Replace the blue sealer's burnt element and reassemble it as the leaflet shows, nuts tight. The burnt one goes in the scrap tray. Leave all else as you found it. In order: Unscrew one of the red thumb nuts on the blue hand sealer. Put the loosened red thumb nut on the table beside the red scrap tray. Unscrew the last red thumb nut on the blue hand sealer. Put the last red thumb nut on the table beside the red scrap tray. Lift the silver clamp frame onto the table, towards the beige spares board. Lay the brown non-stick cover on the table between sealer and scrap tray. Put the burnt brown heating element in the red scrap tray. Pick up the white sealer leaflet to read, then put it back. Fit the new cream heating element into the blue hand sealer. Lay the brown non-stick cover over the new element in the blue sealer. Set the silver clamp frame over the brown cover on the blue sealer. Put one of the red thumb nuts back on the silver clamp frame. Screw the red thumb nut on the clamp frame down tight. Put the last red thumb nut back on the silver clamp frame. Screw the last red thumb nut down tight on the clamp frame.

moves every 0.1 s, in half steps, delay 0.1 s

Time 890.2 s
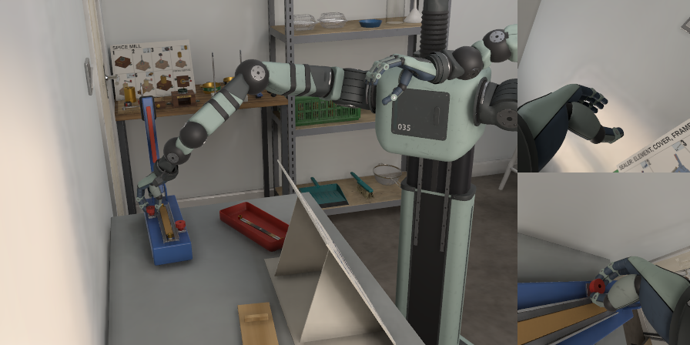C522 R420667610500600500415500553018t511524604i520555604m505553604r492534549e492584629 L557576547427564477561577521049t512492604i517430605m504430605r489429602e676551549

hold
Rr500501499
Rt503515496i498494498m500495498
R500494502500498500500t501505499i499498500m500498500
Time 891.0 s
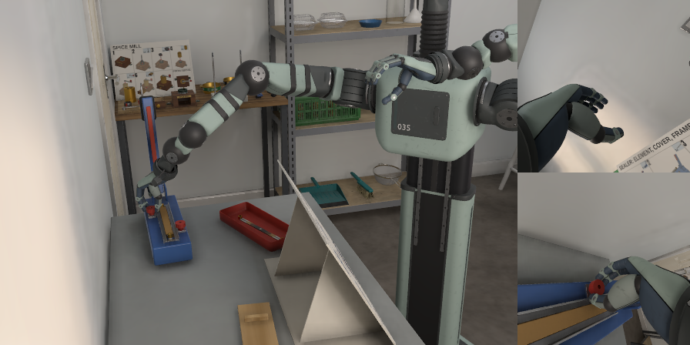C522 R420667610500600500412500548022t511521604i521556605m505555604r492534549e492585629 L557576548427564477561577521049t512492604i517430605m504430605r489429602e676551549

R502498501500424500500t500498500i500504500m500503500
R502498501498412499500t500498500i500503500m500504500e488474595
R502498500498406499500t500498500i500501500
R502500500498406499500i500501500m500502500r500500502
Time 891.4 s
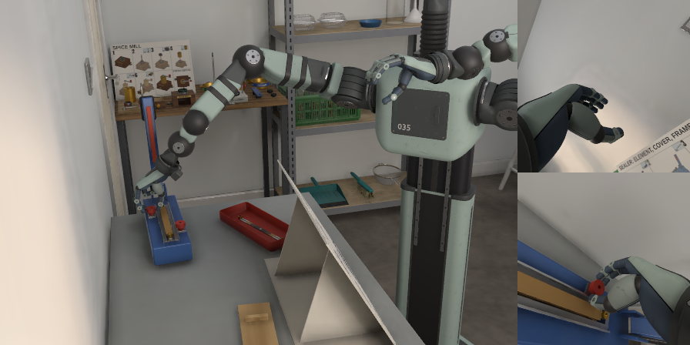C522 R419666611500600500400500494027t511519604i521559605m505558604r492534549e490578644 L558576548427564477561577521049t512492604i517430605m504430605r489429602e676551549

R504498499498408500500t501499500m500502500r500500504
R504498499498406500500i499502501m500502501r500500505
R502496500500410500500t501499501
R503498503500442500500r500500503
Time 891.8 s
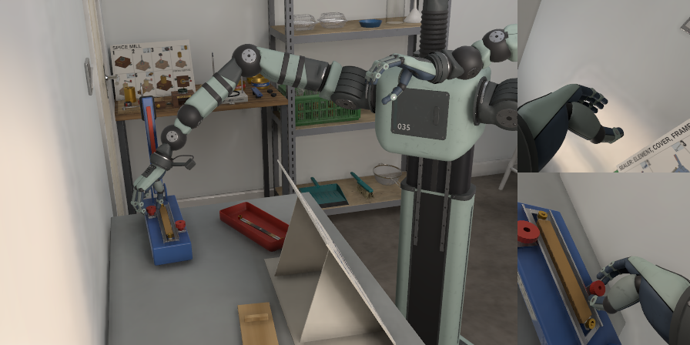C522 R419666610500600500426500433030t512518604i520561605m505561605r492534553e489579657 L557576548427564477561577521049t512492604i517430605m504430605r489429602e676551549

R503498503500478500500
hold
hold
hold
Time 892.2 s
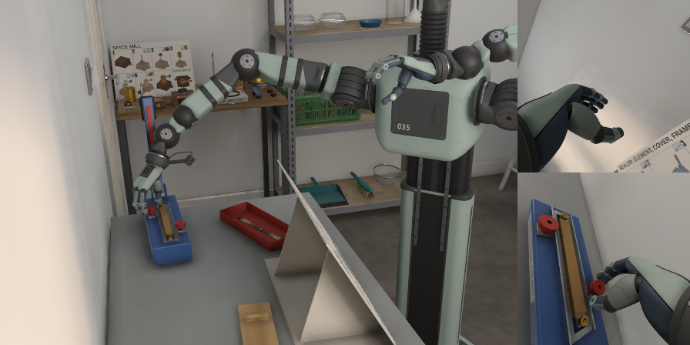C522 R419667611500600500439500421031t512517605i520561606m505561605r492534555e488582658 L557576548427564477561577521049t512492604i517430605m504430605r489429602e676551549

hold
Rt500504500i500495500m500496500
R502498501500502500500t500506500i500493500m500495500
R504496501500504500500t500506500m500495500
R504496499500508500500t500501500m500499500
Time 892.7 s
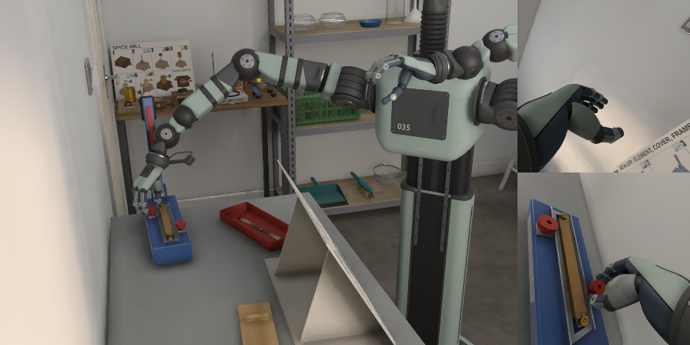C522 R419667611500600500439500421025t512520605i520557606m505558605r492534555e488582658 L557576548427564477561577521049t512492604i517430605m504430605r489429602e676551549

R504496499500518500500t501508498i500495499m500497499r500500499
R504498499500534500500t502516495i499492497m500494497r500500497
R502498500500562500500t503520493i499490496m499492496
R502496500500586502500r500500498
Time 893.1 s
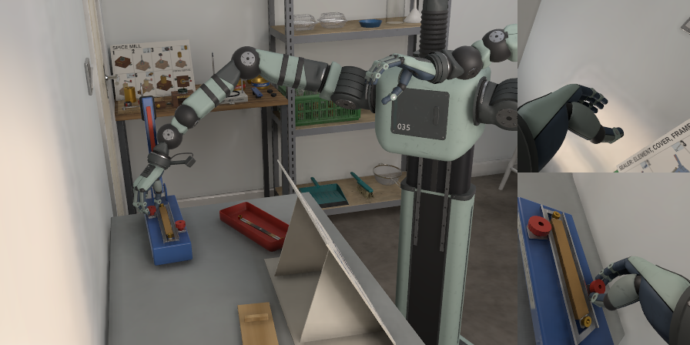C522 R419667611500600500428500430019t512523604i520555606m506555605r492534554e489580658 L557576548427564477561577521049t512492604i517430605m504430605r489429602e676551549

R502496501500598502500t504521493i498489497m499491497r500500498
R502496501500600502500t504522492i498488496m500491497r500500498
R500496502502602501500r500500498
R500496502502600501500r500500498
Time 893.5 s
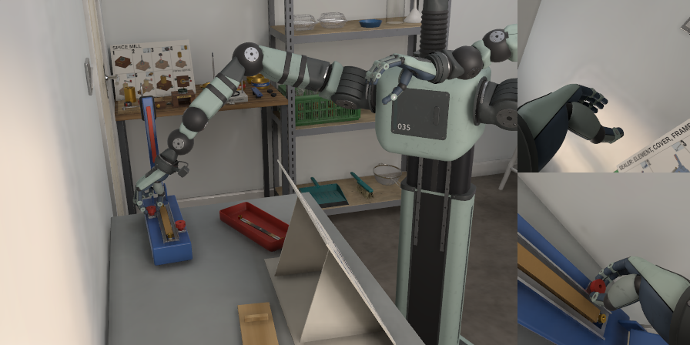C522 R419667610500600500401500489018t512524604i520554605m505554604r492534551e490577648 L557576548427564477561577521049t512492604i517430605m504430605r489429602e676551549

R501494504502588501500r500500498
R503494503500572502500
R503494503500542502500t504522492m500492497r500501498
R503496503500516502500t504521493i498489497m500493497
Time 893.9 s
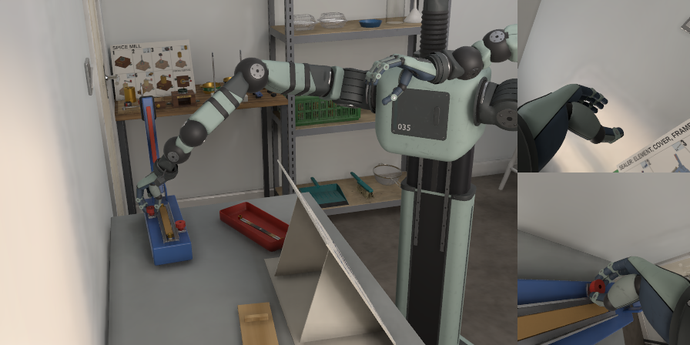C522 R420667610500600500413500550018t512523604i521554605m505554604r492534549e492585629 L557576547427564477561577521049t512492604i517430605m504430605r489429602e676551549

Rt504520494i498490497
Rt504519494r500501499
Rt502514496i498492498m500495498
R501496504500498500500t500505499i499497500m500498500
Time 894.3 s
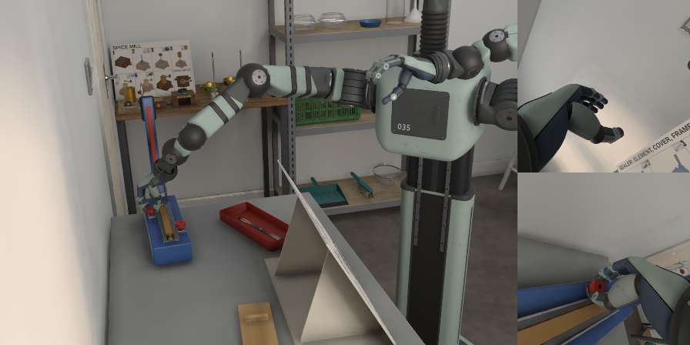C522 R420667610500600500417500556018t512523604i521554605m505554604r492535547e492586627 L557576548427564477561577521049t512492604i517430605m504430605r489429602e676551549

R501496504500494500500t499500500i500501500m500501500r500499501
R501496504500482500500
R502496501500466500500t500500499m500501500
R502498501500444500500i500501500m500502500
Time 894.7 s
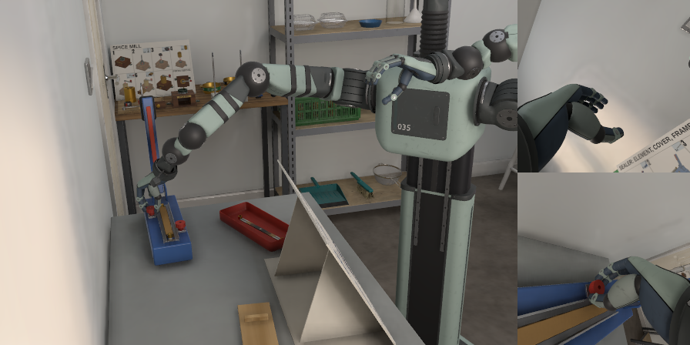C522 R420667610500600500414500551022t512520605i521555606m505555605r492535548e492585629 L557576548427564477561577521049t512492604i517430605m504430605r489429602e676551549

R502498501500424498500t500499499i500503500m500503500e485470584
R502498500498410499500t500496500i500506500m500506500r500500502
R502500500498404499500r500499504
R504500499498406499500t500498501r500499505
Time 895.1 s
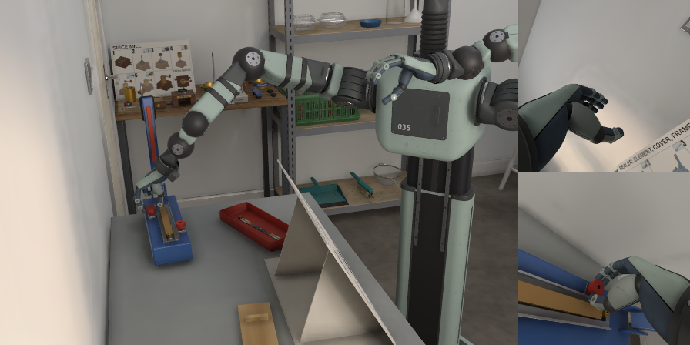C522 R419666611500600500400500503027t512519604i521558605m505558605r492535548e490578645 L557576548427564477561577521049t512492604i517430605m504430605r489429602e676551549

R503498497498408500500i499501500r500499505
R503496497498408500500
R504496499498410500500t501501500r500500502
R505498503500440500500
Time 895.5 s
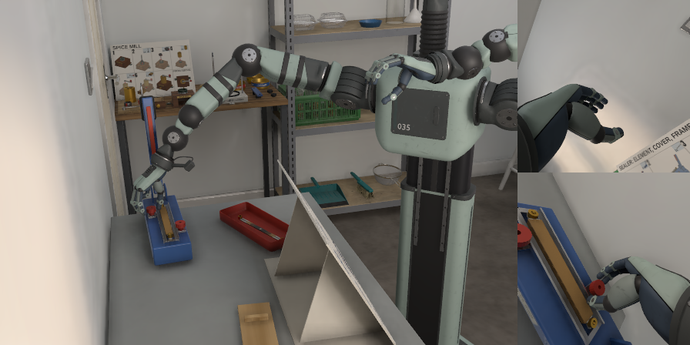C522 R419666610500600500421500439032t512516605i520561605m505561605r492533554e489580657 L557576548427564477561577521049t512492604i517430605m504430605r489429602e676551549

hold
R504496501
hold
Rt500503500i500498500m500499501
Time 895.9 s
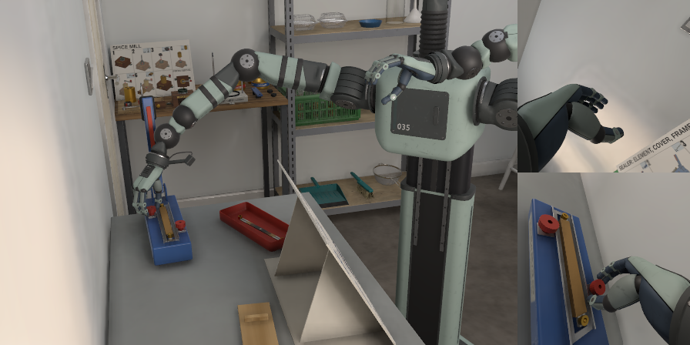C522 R419667611500600500439500420031t513517605i520561605m505561605r492534555e488582658 L557576548427564477561577521049t512492604i517430605m504430605r489429602e676551549

Rt500506500i500494500m500496501
R502498500500502500500m500495500
R502498500500504500500t500505500i500495500m500494500
R502496500500506500500t500505499i500498499m500497499
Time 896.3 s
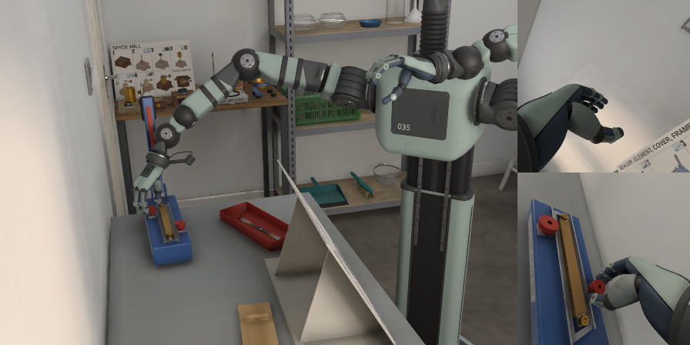C522 R419666611500600500439500421023t513521605i520557606m505558606r492534555e488582658 L557576548427564477561577521049t512492604i517430605m504430605r489429602e676551549

R502496500500518500500t501514496i499494498m500495498r500501498
R502498500500534500500t502522492i499490497m499492496r500500497
R502496500500562502500t503522492i499490497
R502496500500586502500t503523492i498488497m499491497r500500498
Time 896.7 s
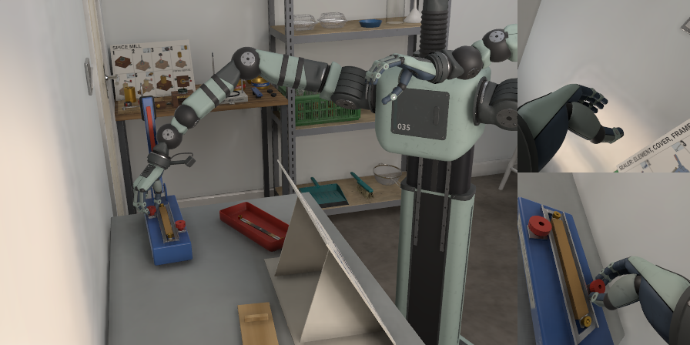C522 R419667611501600500429501430019t512523604i520555605m505555605r492534553e489581658 L557576548427564477561577521049t512492604i517430605m504430605r489429602e676551549

R502496500500598502500m500491497r500500498
R500496500500602502500t503522492r500500498
R500496502500604502500t503522492r500500498
R500496502502602501500t503520493i499491496m500493497r500500498
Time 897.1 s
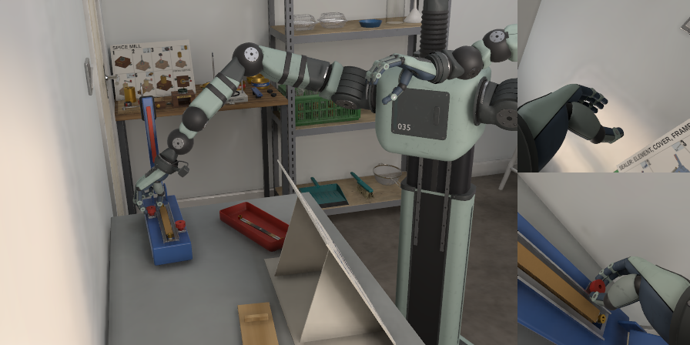C522 R419667610500600500401500489018t512523604i520554605m505554605r492534551e490577648 L558576548427564477561577521049t512492604i517430605m504430605r489429602e676551549

R501496504502588501500t503518494i499492497m500495498r500501498
R503496503503572503500t503516495i499493498m500496498r500501498
R503494503500544502500t503518495m500495498
Rt503520494i499491498m500494498r500501499
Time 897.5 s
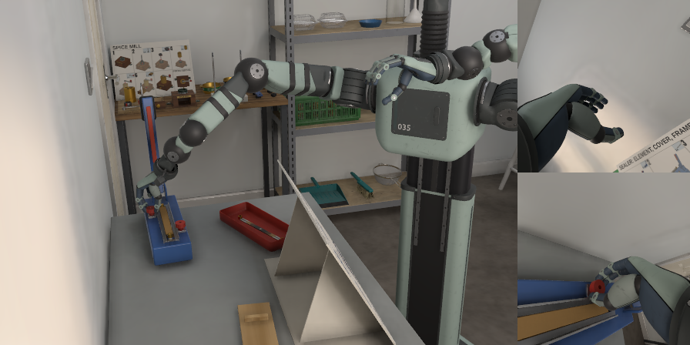C522 R420667610500600500413500550019t512523604i520554605m505554605r492535548e492585629 L557576547427564477561577521049t512492604i517430605m504430605r489429602e676551549

Rt504520493i498490497m500493497
Rt503519494i498491497r500501499
Rt502514496i499493498m500495498
R500496502500498502500t500505499i500498500m500499500
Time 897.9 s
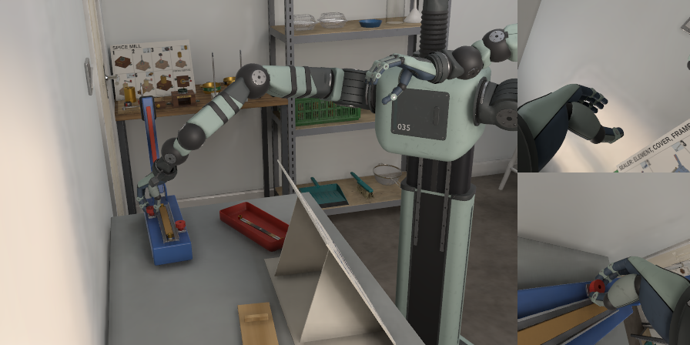C522 R420667610500600500417500556019t512523605i520555605m505554605r492536547e492587627 L557576548427564477561577521049t512492604i517430605m504430605r489429602e676551549

R500496502500494502500t499500500i501500500m500501500r500499501
R501496504500482500500t500499500i500501500
R503498503500466498500i500501500m500501500
R502498501500444500500i500502500m500502500
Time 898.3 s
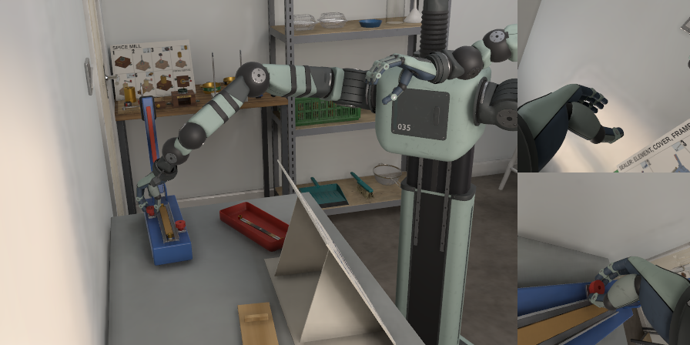C522 R420667610500600500414500551022t512521605i521555606m505555605r492535547e492585629 L558576548427564477561577521049t512492604i517430605m504430605r489429602e676551549

R502498501500424500500t500498500i500503500m500504500
R502498501498410499500t500495499i500506500m500505500r500500502e485478594
R502498500498404499500r500499505
R502498500498406500500t500498500i499503500
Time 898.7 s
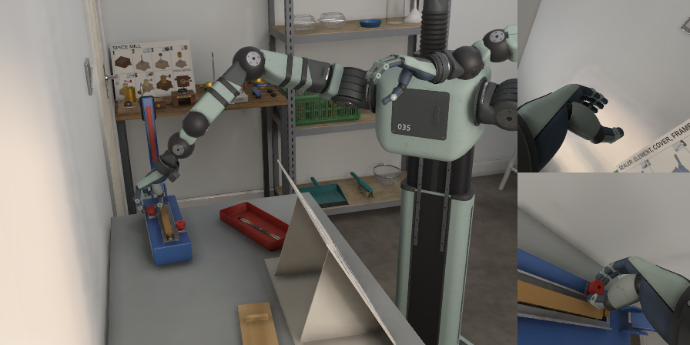C522 R419666611500600500400500503028t512518605i521559606m505559605r492535548e490578645 L558576548427564477560577521049t512492604i517430605m504430605r489429602e676551549

R503498497498408500500m500501500r500499505
R503498497500408498500t500501500
R502498501500410500500
R503498503498442500500r500500501
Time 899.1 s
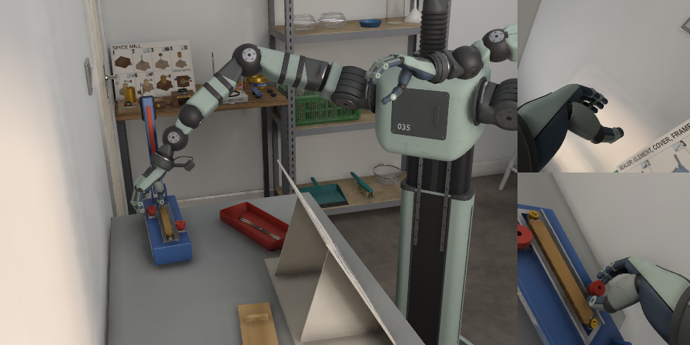C522 R419666610500600500421500439033t512516605i520562606m505561605r492534554e489580657 L557576548427564477561577521049t512492604i517430605m504430605r489429602e676551549

R503496503498478500500
hold
R504496501500500500500
hold
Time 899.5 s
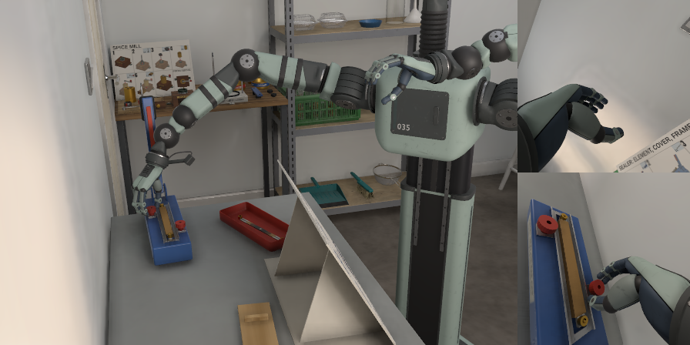C522 R419666611500600500439500421032t512517604i520562606m505561605r492534555e488583659 L557576548427564477561577521049t512492604i517430605m504430605r489429602e676551549

Rt500501500i500497499m500499500
Rt500504500i500494499m500495500
R502498500500502500500i500495500
R502498500500504500500t500504500i500496500m500495500
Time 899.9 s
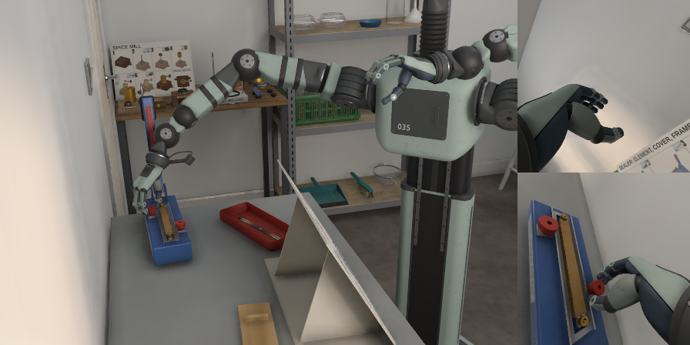C522 R419666611500600500439500421028t513518604i520559605m505560605r492534555e488583659 L557576548427564477561577521049t512492604i517430605m504430605r489429602e676551549

R504496501500508502500t500504500i500497500m500496500
R504496501500518502500t500503500i500499500m500499500
R504496501500534500500t501509498i500497499m500497498r500500498
R502498500500562500500t502514496i499494498m499494497
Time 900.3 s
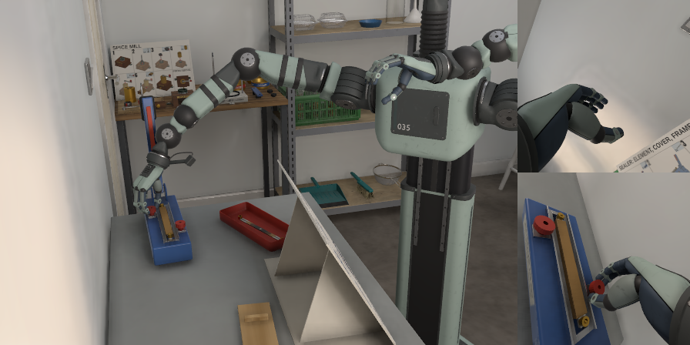C522 R419666610500600500434500425022t512521605i520556605m506555605r492534555e489581658 L557576548427564477561577521049t512492604i517430605m504430605r489429602e676551549

R502498500500586500500t503515496i499494498r500500497
R502496500500598502500t503515495i499494498m500494498
R502496500502600501500t503517495i499493498m500493498r500500498
R502496501502602501500t503519493i499491497m500492497r500500498
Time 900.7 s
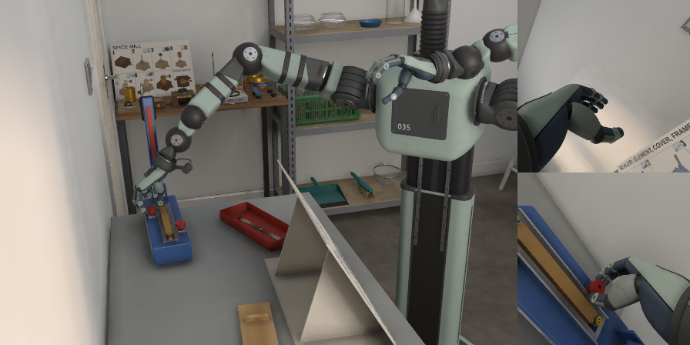C522 R419667611500600500404500472019t512523604i520555605m505554604r492534552e490577652 L558576548427564477560577521049t512492604i517430605m504430605r489429602e676551549

R500496502500600502500t503519494r500500498
R500496502500588502500t503521493i498489497m500490496r500500498
R501496504500572502500r500500498
R503496503500542502500
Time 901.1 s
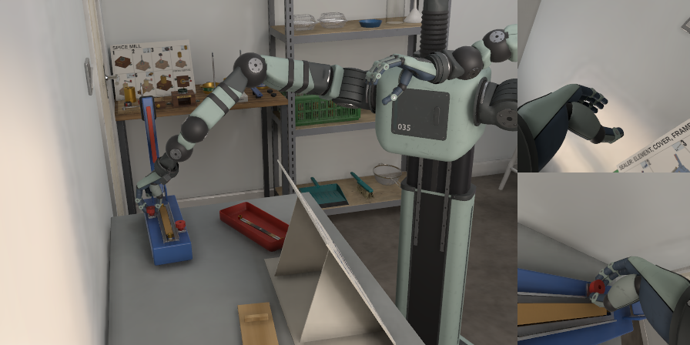C522 R419667610500600500408500539018t511523604i520554604m505553604r492534550e491582633 L557576547427564477561577521049t512492604i517430605m504430605r489429602e676551549

hold
R503496503500504500500t505522492m499491497r500501499
Rt504516495i499494498m499494498
Rt504518495i499492498m500493498
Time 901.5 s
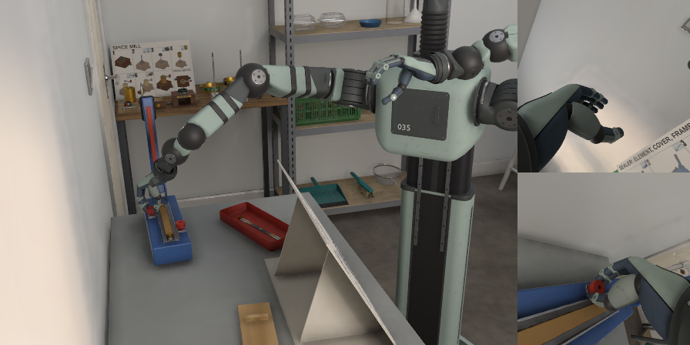C522 R420667610500600500417500556018t512522604i520553605m505553604r492534548e492586627 L557576548427564477561577521049t512492604i517430605m504430605r489429602e676551549

Rt502515496i499494498m500495498
R502496501500498500500t500505499i500498499m500498499
R502498501500494500500t499500500i499500500m500500499
R500498502500482500500t500499500
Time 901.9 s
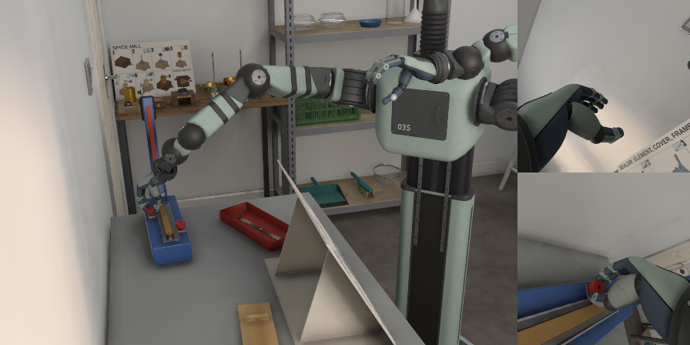C522 R420667610500600500417500556020t512521604i520554605m505554605r492535548e492586627 L557576548427564477561577521049t512492604i517430605m504430605r489429602e676551549

R502496501500466500500i500501500m500501500
R502498500500442500500t500500499i500501500
R502498500500424498500t500498500i500503500m500504501e485470584
R502498501498412499500t500496500i500505500m500506500r500499502
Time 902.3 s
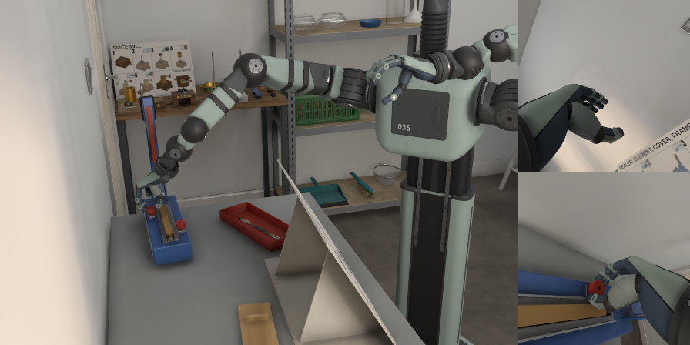C522 R419667610500600501404500527023t512519604i520556605m505555605r492535548e491581635 L557576548427564477561577521049t512492604i517430605m504430605r489429602e676551549

R502498500498406500500t500497500r500499505
R504498499498406500500t500499500i500503500
R504498499498408500500m500502500r500500505
R504498499500408500500
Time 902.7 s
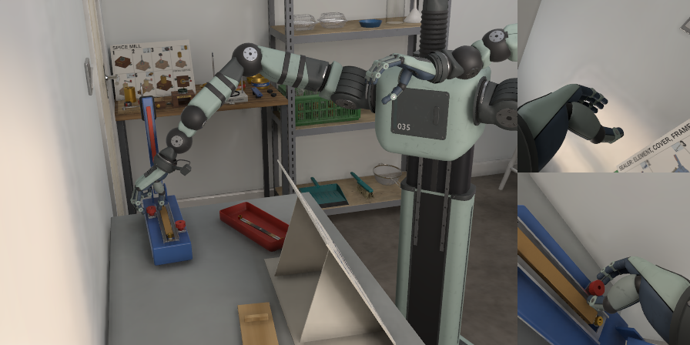C522 R419666610500600500408500461031t512517604i520561605m505560605r492534552e489578653 L557576548427564477561577521049t512492604i517430605m504430605r489429602e676551549

R502498501500410500500
R503496503500442500500r500500501
R503496503500478500500
hold
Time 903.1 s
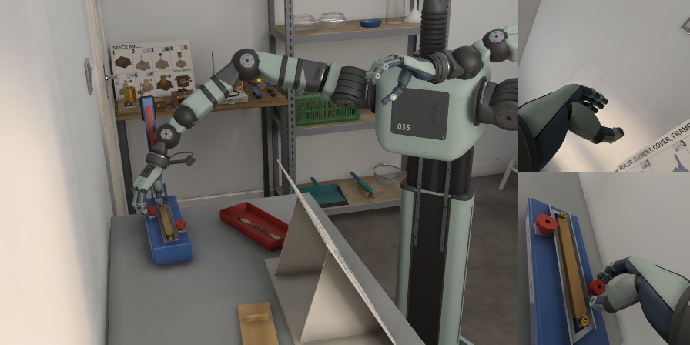C522 R419666611500600501438500421032t512517604i520561605m505561605r492534555e488582659 L557576548427564477561577521049t512492604i517430605m504430605r489429602e676551549

hold
hold
hold
Rt500503500i500497500m500497500
R502498500498502500500t500505500i500496500m500496500
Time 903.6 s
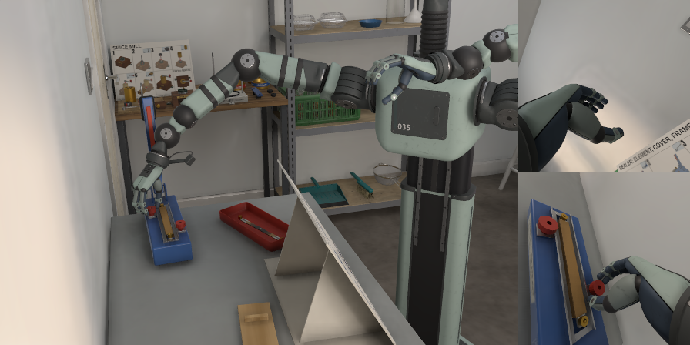C522 R419666610500600500439500421032t512517604i520561605m505561605r492534555e488583659 L557576548427564477561577521049t512492604i517430605m504430605r489429602e676551549

R502498500500504500500i500496500m500496500
R504498501500506500500t500504500i500496500m500496500
R504496501500518500500t500499500i500496500m500496500
R502498501500536500500t501505499i500499500m500499500
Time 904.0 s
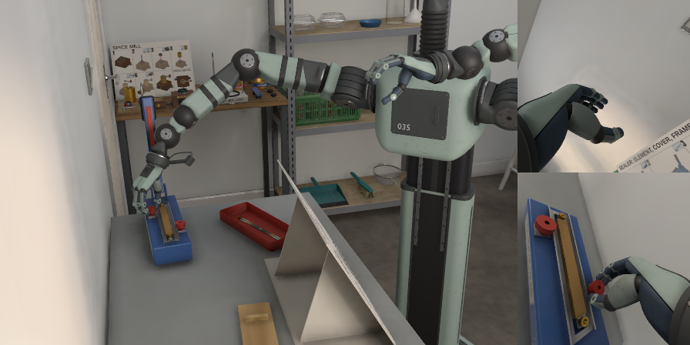C522 R419666610500600500437500423023t512520604i520556605m505557605r492534555e488582659 L557576548427564477561577521049t512492604i517430605m504430605r489429602e676551549

R502498500500562500500t502512497i499496499m500497499r500500498
R502498501500584500500
R504496499500596502500t502510498m500498499r500500497
R502496500502600501500t502511497i500495498m500497498
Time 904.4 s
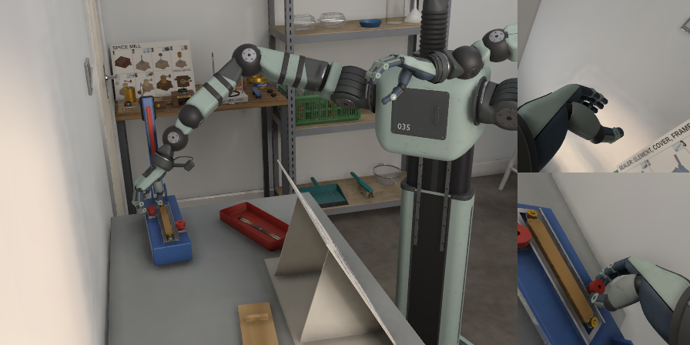C522 R419667611501600500411500455020t512523604i519555605m505555605r492534554e489579656 L557576548427564477561577521049t512492604i517430605m504430605r489429602e676551549

R502496500502602501500t503513496i500493498m500496498r500500498
R502496501502600501500t503515496m500495498r500500498
R502494501500588502500t504518495i499492498m500495498r500500498
R500494502500572502500t504520494i498491497m500494498r500500498
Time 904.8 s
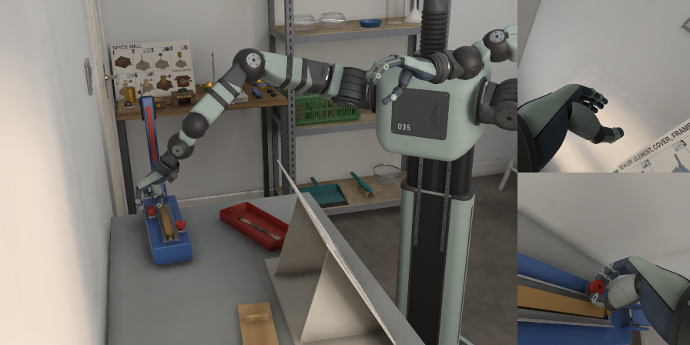C522 R419667611501600500403501525019t511523604i520555605m505554604r492534551e490580638 L557576548427564477561577521049t512492604i517430605m504430605r489429602e676551549

R500496502500542502500r500500498
R502496501500516502500t505522492i498489496m499492497r500501498
hold
R500496502r500501499
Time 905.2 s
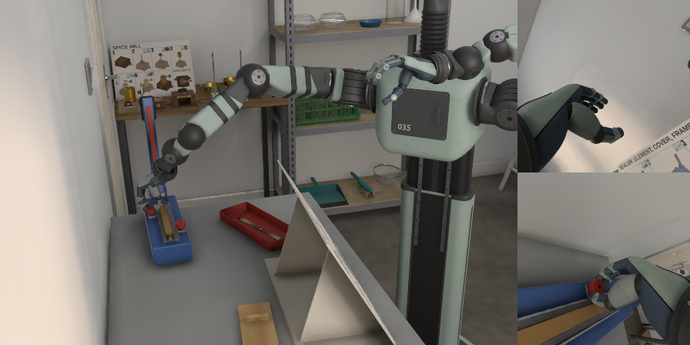C522 R420667610500600500417500556018t511523604i520554605m505554604r492534549e492587627 L557576548427564477561577521049t512492604i517430605m504430605r489429602e676551549

hold
Rt504517495i499491497m500495498
Rt501506499i500497500m500498500
R500496502500494500500t500499500i500501500m500501500
R500496502500482500500
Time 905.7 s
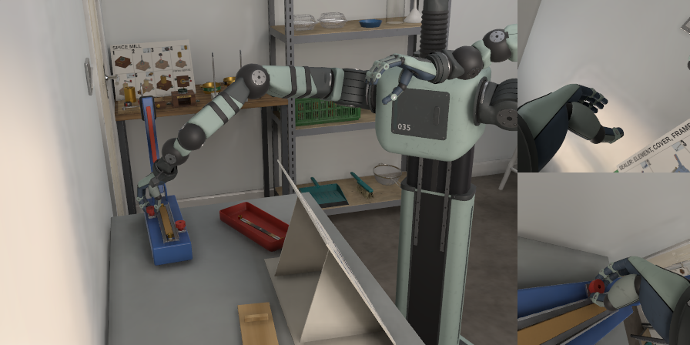C522 R420667610500600500417500556018t511523604i520555605m504553604r492535548e492587627 L558576548427564477561577521049t512492604i517430605m504430605r489429602e676551549

R500498502500466500500i500501500m500501500
R502498500500444500500t500500499i500501500m500501500
R502498500500424498500t500499500i500503500m500503500
R502498501498410499500t500497500i500504500m500504500e487474593
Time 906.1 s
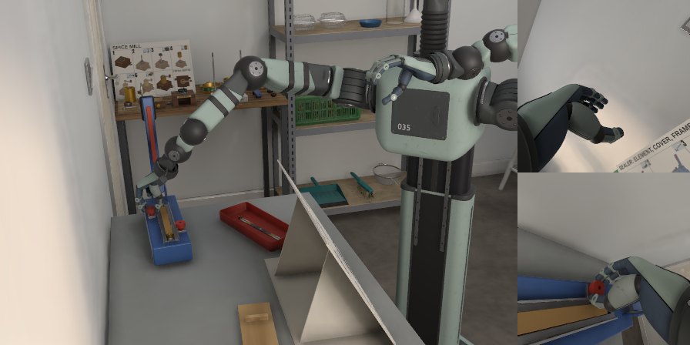C522 R419667610500600501406500534022t511520604i520556605m504555604r492535548e491582635 L557576548427564477561577521049t512492604i517430605m504430605r489429602e676551549

R502498501498406499500t500497500
R504498501498406500500r500500501
R504498499498408500500t501499500i500501500m501502500r500499504
R504498499498408500500i500501500m501502501r500499505
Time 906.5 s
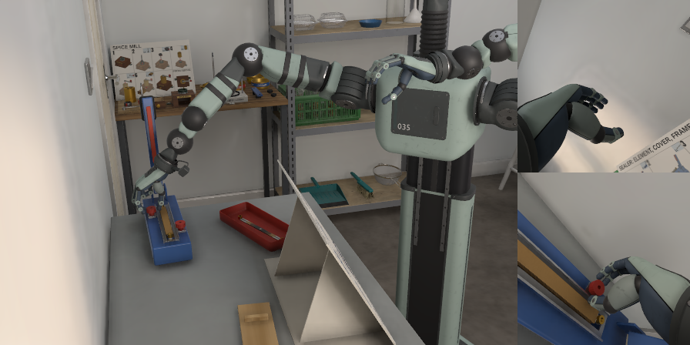C522 R419666611500600500405500469029t511517604i520560605m504558604r492535548e489578653 L557576548427564477561577521049t512492604i517430605m504430605r489429602e676551549

R502498500500410500500m501502501r500499505
R503498503500442500500t501500500r500500504
R503496503500478500500m500501500
hold
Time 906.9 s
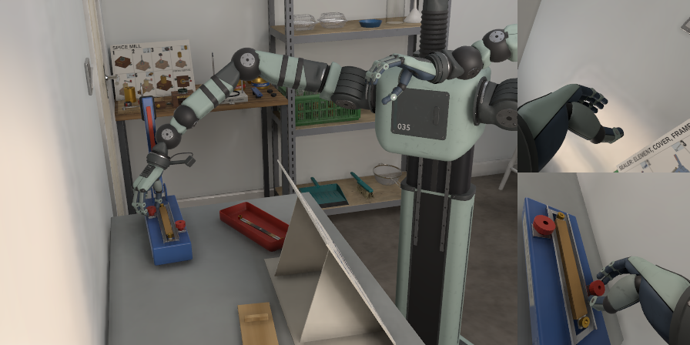C522 R419667610500600501437500422031t512517604i520561605m505561605r492534554e488582658 L557576548427564477561577521049t512492604i517430605m504430605r489429602e676551549

hold
hold
hold
Rt500503500i500497500m500497500
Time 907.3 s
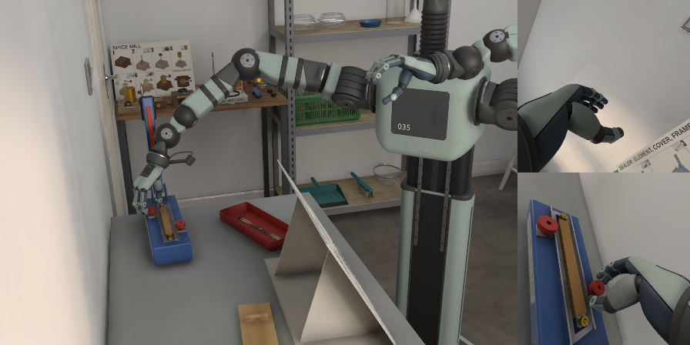C522 R419666610500600500438500421031t512517604i520561605m505561605r492534555e488582658 L558576548427564477560577521049t512492604i517430605m504430605r489429602e676551549

Rt500504500i500495500m500495500
R502498500500504500500t500504500
R502498500500508500500t500504500i500495500m500495500
R504498501500518500500t500499500i499500500m501500500e501498504
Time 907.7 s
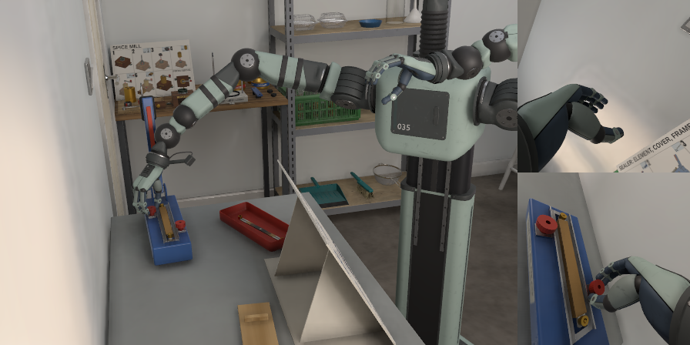C522 R419666611500600500437500422024t512520604i520557605m505557605r492534555e488582658 L557576548427564477561577521049t512492604i517430605m504430605r489429602e676551549

R504496499500534500500t501506499i499498499m500498499
R504498499500562500500t502514496i499494498m500495497r500500498
R502498500500584502500t502521493i499490497m499491496
R502496501500596502500r500500498
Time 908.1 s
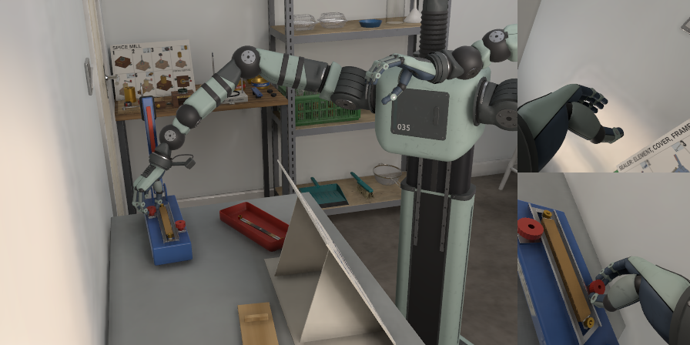C522 R419667611501600500419501441020t512522604i520555605m505555604r492534555e489580658 L557576548427564477561577521049t512492604i517430605m504430605r489429602e676551549

R502496501500600502500t503520494i498490497m500491497r500500498
R500496502502602501500i498489497r500500498
R500496502502600501500r500500498
R503496503500588502500m499492497r500500498
